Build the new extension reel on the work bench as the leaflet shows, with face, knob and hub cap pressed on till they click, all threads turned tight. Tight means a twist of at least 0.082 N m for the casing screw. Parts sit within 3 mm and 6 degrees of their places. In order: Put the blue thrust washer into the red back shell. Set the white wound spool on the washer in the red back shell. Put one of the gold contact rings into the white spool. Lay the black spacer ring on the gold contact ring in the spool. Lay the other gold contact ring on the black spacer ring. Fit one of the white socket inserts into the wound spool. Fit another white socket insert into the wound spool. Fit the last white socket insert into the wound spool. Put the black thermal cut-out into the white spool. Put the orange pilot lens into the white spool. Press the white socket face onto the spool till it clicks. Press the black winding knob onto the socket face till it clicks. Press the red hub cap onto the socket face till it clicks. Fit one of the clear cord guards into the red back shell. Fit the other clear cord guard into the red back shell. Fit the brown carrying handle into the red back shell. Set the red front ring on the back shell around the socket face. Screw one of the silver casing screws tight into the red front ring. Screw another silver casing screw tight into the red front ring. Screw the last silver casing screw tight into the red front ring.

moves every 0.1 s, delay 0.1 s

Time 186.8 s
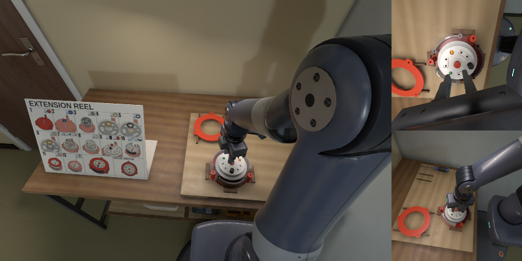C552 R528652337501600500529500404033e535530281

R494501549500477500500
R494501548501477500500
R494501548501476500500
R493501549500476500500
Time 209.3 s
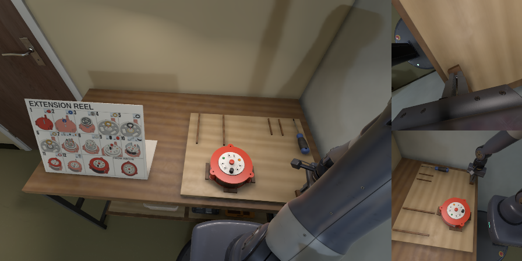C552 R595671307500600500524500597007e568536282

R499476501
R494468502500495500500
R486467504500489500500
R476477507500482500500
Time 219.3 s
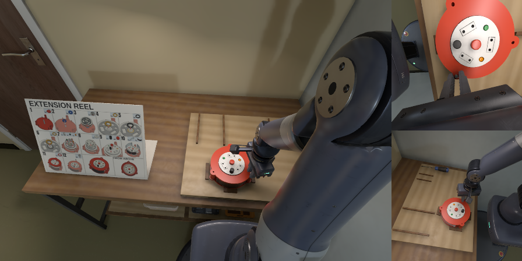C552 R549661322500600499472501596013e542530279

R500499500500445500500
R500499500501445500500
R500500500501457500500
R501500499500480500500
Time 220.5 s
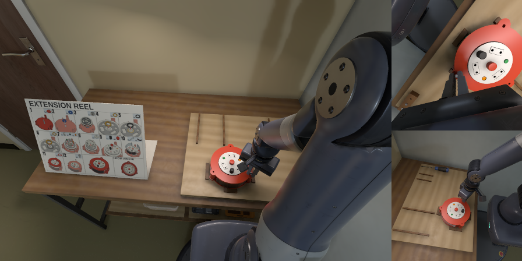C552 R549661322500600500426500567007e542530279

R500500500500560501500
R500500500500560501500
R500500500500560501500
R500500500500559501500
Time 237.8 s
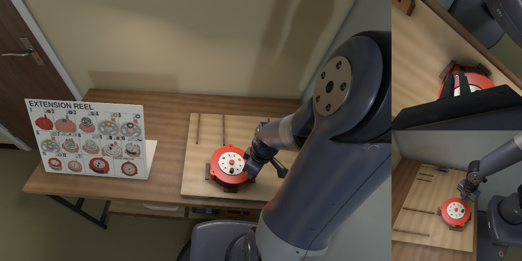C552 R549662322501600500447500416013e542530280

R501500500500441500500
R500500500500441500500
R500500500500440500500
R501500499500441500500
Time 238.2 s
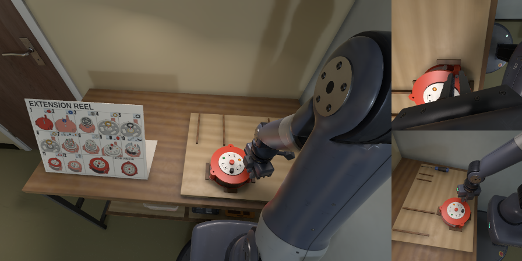C552 R549662322501600500533500406013e542530280

R501500500501441500500
R500500500501440499500
R500500500500440499500
R501500500500440499500
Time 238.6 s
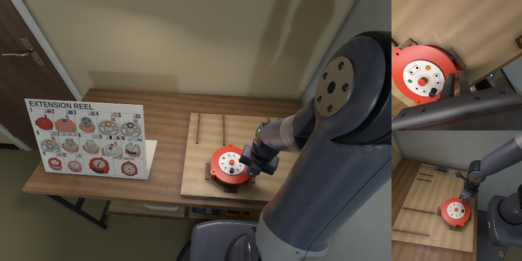C552 R549662322500600501594500467013e542530280

R501500500500441500500
R500501500500441500500
R500501500500441499500
R501501500500440499500
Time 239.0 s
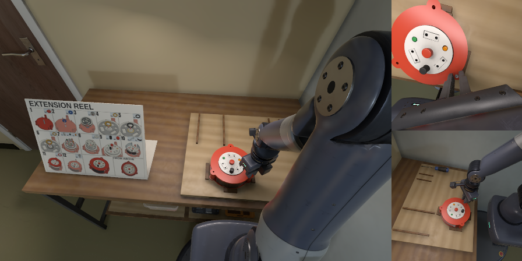C552 R549662322499600500585501553013e542530280

R501501500500441500500
R501501500500440500500
R501501500501441500500
R500501500501441500500
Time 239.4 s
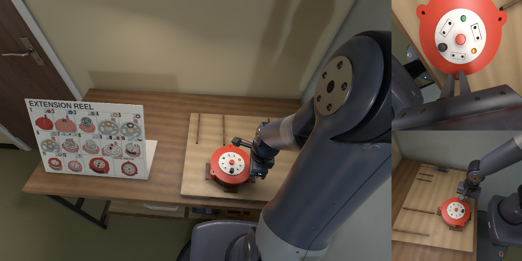C552 R549662322499600499511501599014e542530280

R500501500500440499500
R501501500500440499500
R501501501501441500500
R500501499500454500500
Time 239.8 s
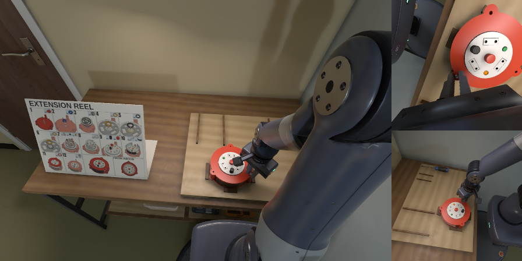C552 R549662322500600499429501571013e542530281

R500501500500478500500
R500501500500495500486
hold
hold
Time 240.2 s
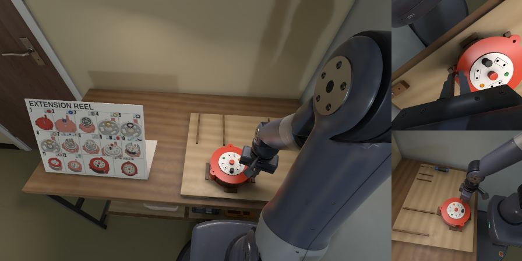C552 R549662322500600499407500536010e542530281

hold
R500501500500514500500
R500501500500537501500
R500501500500554501500
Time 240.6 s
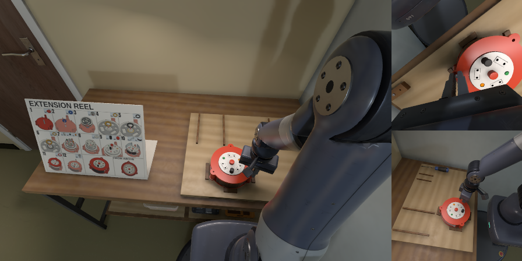C552 R549662322500600499410501543007e542530281

R500501500500560501500
R500501500500561501500
R500501500500560501500
R500501500500561501500
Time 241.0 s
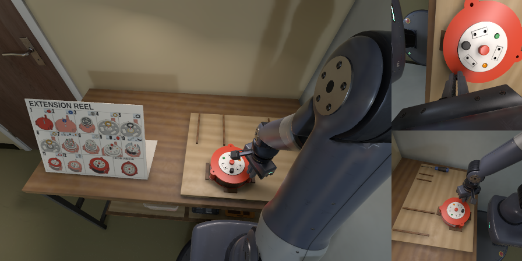C552 R549662322500600499471501596007e542530281

R500501500501561501500
R500501500501561501500
R500501500500562501500
R500501500501561501500
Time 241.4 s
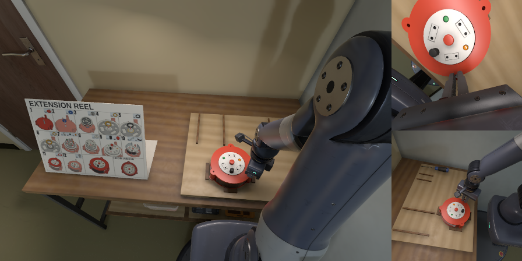C552 R549662322500600500557500582007e542530280

R500501500501561501500
R500501500501561501500
R500501500500562501500
R500501500500562501500
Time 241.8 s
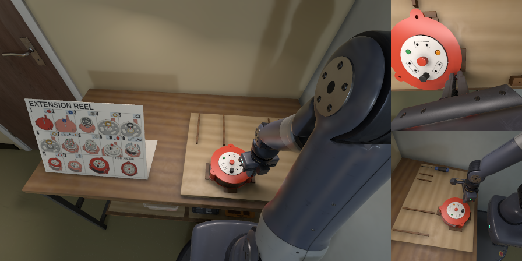C552 R549662322500600501600500508008e542530280

R500501500500561500500
R500501499500561500500
R500501499500561501500
R500501500500561501500
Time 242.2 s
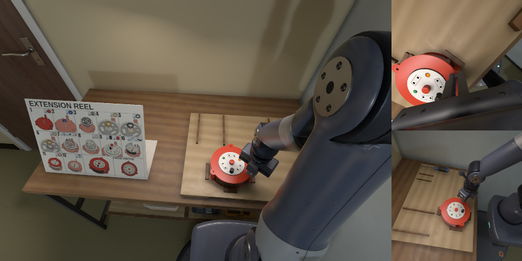C552 R549662322501600500568500426008e542530280

R501501500500561501500
R500501500500561500500
R500501500500560500500
R500501500501561500500
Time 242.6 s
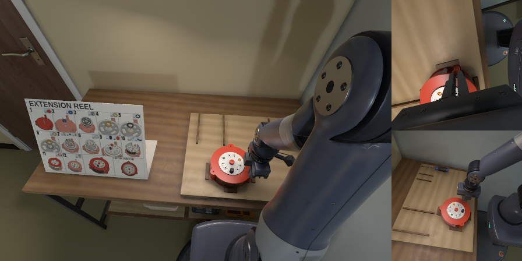C552 R549662322501600499485500401008e542530280

R500501500501562500500
R500501500500561500500
R500501500500561500500
R500501500500547500500
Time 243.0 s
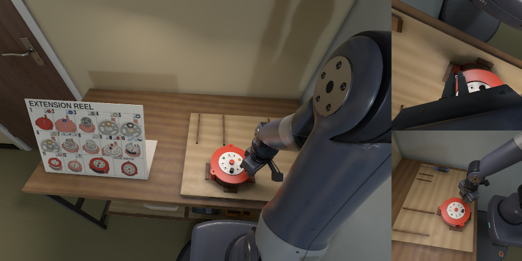C552 R549662322501600499413500450008e542530281

R500501499500523500500
hold
hold
R500501499500501500510
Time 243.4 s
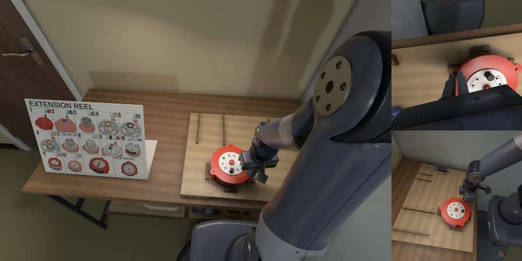C552 R549662322501600499400500491007e542530280

R500501499500501500506
hold
hold
R501500500
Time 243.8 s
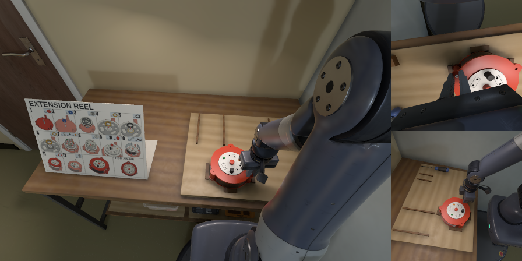C552 R549662322501600499400500491013e542530280

R502494499500498500500
R506488498500495500503
R513490496500486500500
R521496494500477500500
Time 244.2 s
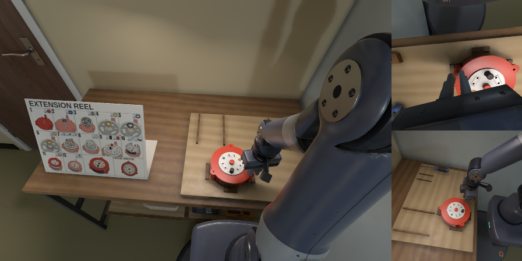C552 R551659322500600499401500485017e542529277

R528500492500470500500
R532500490500466500500
R533500490500464500500
R533500490500463499500
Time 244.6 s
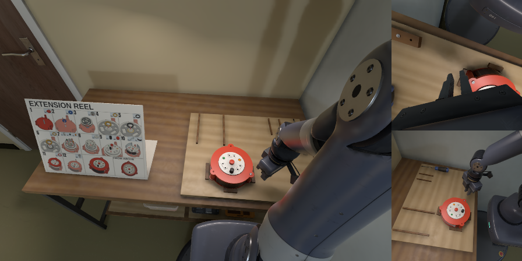C552 R563659318500600500418500442017e546529275

R533500491500463499500
R533499491500463499500
R532499491500464499500
R532500490500464500500
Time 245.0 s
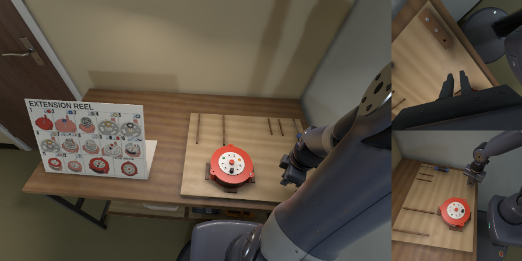C552 R577659314500600500461500408017e551529274

R532500490500464500500
R533500490500463499500
R532499490500463499500
R531500491499465499500
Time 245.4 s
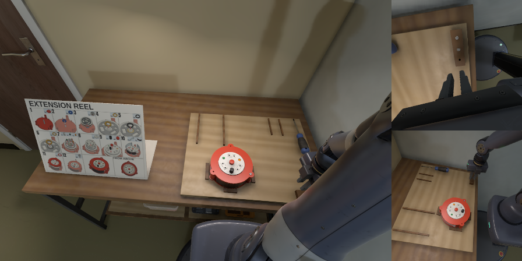C552 R591659310499600500515501401017e557530274

R527501492499469499500
R522503493500475500500
R514509496500485500500
R506515498500493499500
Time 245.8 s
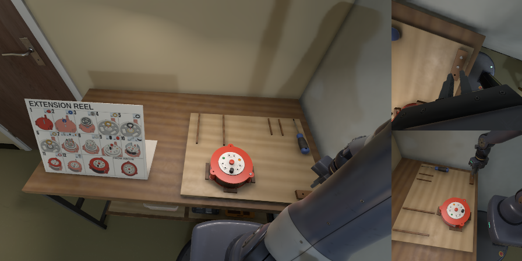C552 R602660306499600500554501416017e563532275

R502513500500497499500
R500507500
R500503500
hold
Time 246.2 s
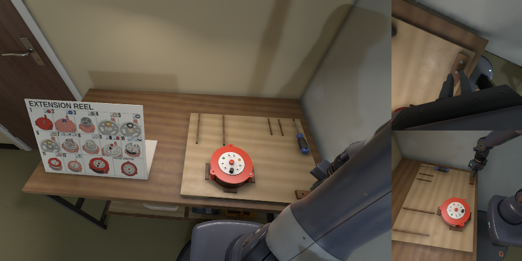C552 R603665306500600500557500418017e567534278

hold
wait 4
R500506500
R500513499
R499514499
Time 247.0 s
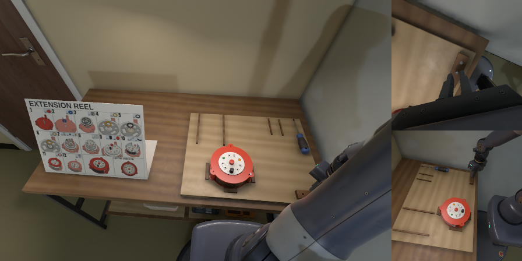C552 R603667306500600500557500418017e568535278

R499510500
R500507500
R500504500
R500502500
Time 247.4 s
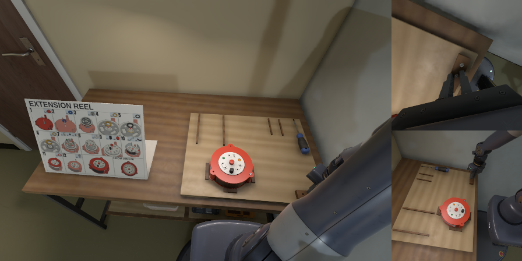C552 R603671306500600500557500418017e572537281

hold
R500500499500500500483
hold
hold
hold
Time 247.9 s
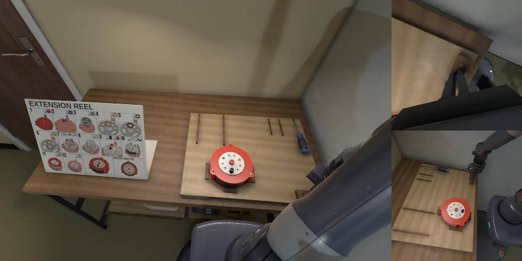C552 R603671306500600500557500418008e572537281

hold
hold
R499488500
R499475501500499500500
R496467503500493500500
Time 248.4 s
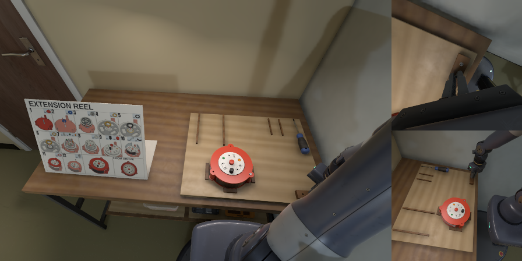C552 R602667306500600500557500418007e570536280

R491467505499486500500
R484478510500476500500
R479491514500468500500
R476498516500463500500
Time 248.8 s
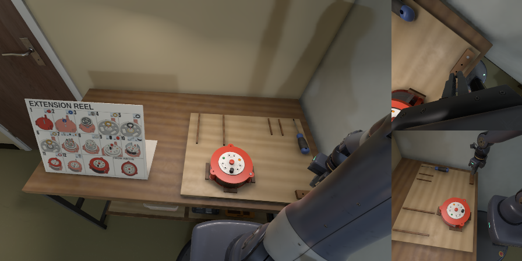C552 R598656310500600500578500437007e560531274

R475499517500461500500
R475500517500461501500
R475500517500461501500
R474500517500460500500
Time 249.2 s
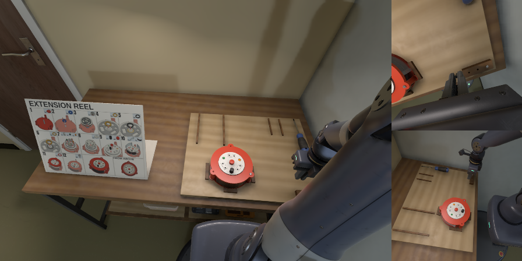C552 R587656317500600499600500491007e555531276

R474499517500460500500
R475499516501461500500
R475499516501461501500
R474499517500460500500
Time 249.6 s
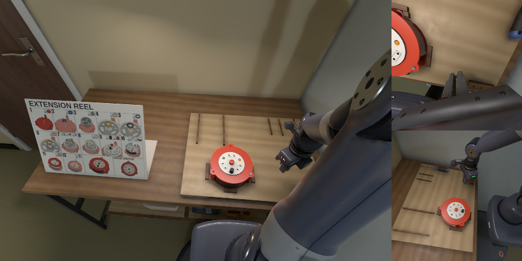C552 R575656324500600500587500550007e551530278

R475499517500460500500
R475499516500460501500
R475499516500461501500
R475499517501461500500
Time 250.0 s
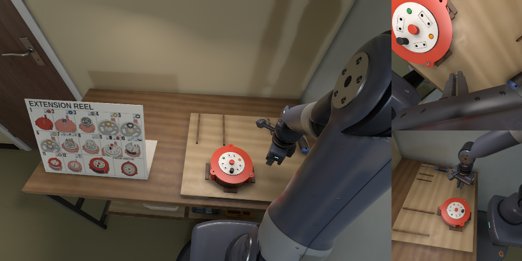C552 R564655332500600499543501590007e548531281

R475500517501461500500
R475500517500460500500
R475499516500460500500
R475499516500461501500
